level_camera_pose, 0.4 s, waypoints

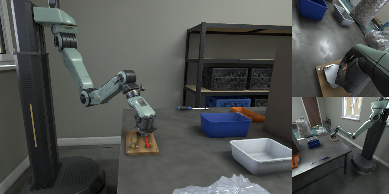R -3 331 754, -7 100 7, 70 10 -71, 0, tips 22 44 128, 25 68 131, 8 52 78, -13 50 70. Base. Camera 361, 0 22 98, 100 -1 0
R499583438493600507570510429000t500500500i500500500m500500500r500500500 B500500500

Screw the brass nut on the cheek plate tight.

R499583439492599507513508401000t501506498i501493496m500502498r500502498
